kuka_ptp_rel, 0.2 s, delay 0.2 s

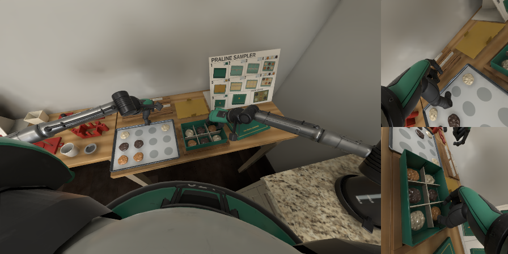R joints 57 43 -88 94 69 -28 -24, 467 -55 61, 22 3 -97, 31 95 10, 19, tips 15 23 125, 15 70 125, 6 43 74, -10 40 66, -22 39 60. L joints 24 65 -48 121 28 -64 61, 432 252 121, -1 0 -100, -100 -9 1, 35, tips 15 -12 111, 15 -82 112, 6 -43 74, -10 -40 66, -21 -39 60. Torso joints 421. Base. Head 8 56. Camera 73 10 609, 55 8 -83, 14 -99 0

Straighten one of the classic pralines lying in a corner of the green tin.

R: PTP_REL {A1 -0.45, A2 -0.84, A3 -0.24, A4 -1.66, A5 0.76, A6 0.78, A7 -1.29}
R: GRIP(19.1)
L: PTP_REL {A1 0.02, A2 -0.02, A3 0.00, A4 -0.05, A5 0.02, A6 0.01, A7 -0.03}
L: GRIP(35.0)
